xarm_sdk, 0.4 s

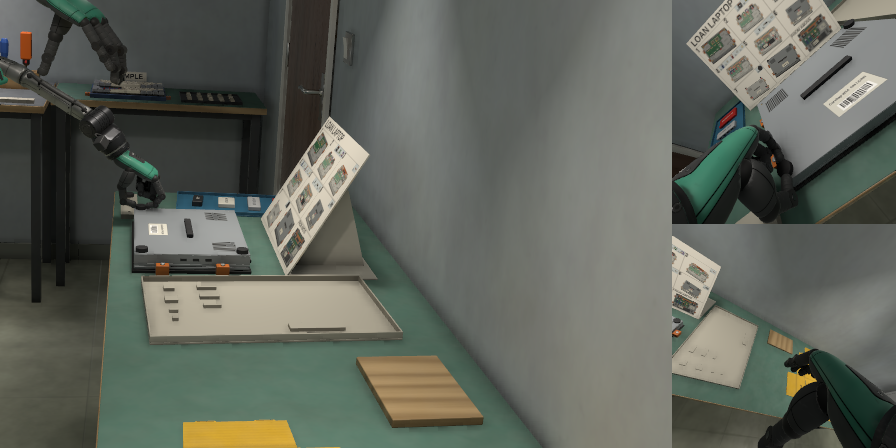R 438 -196 443, 0 0 -100, 100 0 0, 96, tips 15 -12 123, 21 106 124, 4 106 125, -13 107 122, -28 104 102. L 368 467 41, -1 1 -100, -98 -20 1, 10, tips 18 -29 107, 18 -64 108, 6 -44 65, -10 -41 57, -22 -41 52. Base. Camera 907 -1663 658, -4 96 -27, 99 6 8
right.set_servo_cartesian([437.9, -196.0, 442.6, -180.0, 0.1, 90.0])
right.set_gripper_position(850)
right.move_thumb(15.0, -12.0, 123.1)
right.move_index(21.1, 105.6, 124.2)
right.move_middle(3.9, 106.3, 125.3)
right.move_ring(-12.5, 106.7, 121.6)
right.move_little(-28.2, 104.4, 102.2)
left.set_servo_cartesian([368.4, 466.6, 41.4, 179.5, 0.4, -78.2])
left.set_gripper_position(85)
left.move_thumb(17.8, -29.2, 106.6)
left.move_index(17.7, -63.7, 108.1)
left.move_middle(6.5, -43.9, 64.7)
left.move_ring(-9.7, -40.9, 57.2)
left.move_little(-21.6, -41.0, 52.0)
base.move(0.0, 0.0, 0.0)

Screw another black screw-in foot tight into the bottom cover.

right.set_servo_cartesian([438.2, -195.7, 442.8, -180.0, 0.1, 90.0])
left.set_servo_cartesian([370.0, 467.9, 40.5, 179.5, 0.2, -107.4])
left.set_gripper_position(0)
left.move_thumb(18.2, -38.7, 102.1)
left.move_index(19.8, -52.0, 102.4)
left.move_middle(6.5, -44.4, 62.7)
left.move_ring(-9.8, -41.0, 56.8)
left.move_little(-21.5, -41.5, 50.8)
base.move(-0.1, -0.1, 0.0)
